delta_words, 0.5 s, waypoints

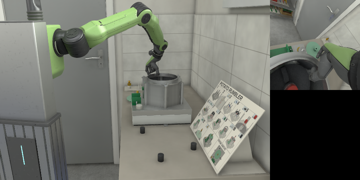R 109 379 1494, 18 98 -8, -56 17 81, 24, tips 17 20 108, 16 74 108, 6 44 67, -11 42 59. Base. Camera 1360, -1 30 95, 100 2 0

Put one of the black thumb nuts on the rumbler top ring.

R left 1 up 14 tipleft 1 close 2t500500499i500499500m500500507r501499506 B500500500
